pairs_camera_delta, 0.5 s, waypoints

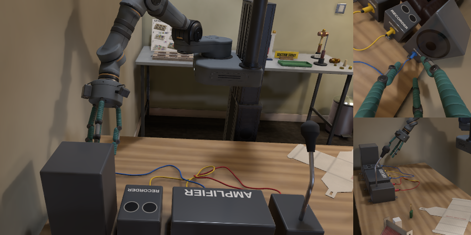R -223 92 839, -6 97 -24, 2 -24 -97, 68. Base. Camera 588, 5 -90 -43

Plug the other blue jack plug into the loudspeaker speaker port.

position x=+1 y=-26 z=+9 rotation rx=+2.1 ry=+0.1 rz=-0.2 grip=+2 | base forward=+0 left=+0 turn_left=+0.0
